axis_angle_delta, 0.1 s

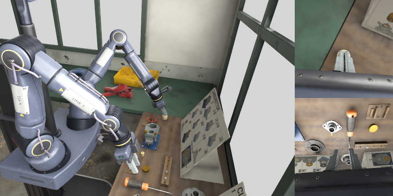R 448 -178 156, 37 2 -93, -6 100 0, 24. L 501 371 44, 42 17 -89, 36 -93 0, 2. Base. Camera 564 -691 757, -14 85 -50, 98 20 5

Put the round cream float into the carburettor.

right position: 0.0 0.0 0.0
left position: -0.2 -1.0 2.1; rotation: -0.01 0.03 -1.00 1.5; gripper: 0.0
base: 0.0 0.0 0.0
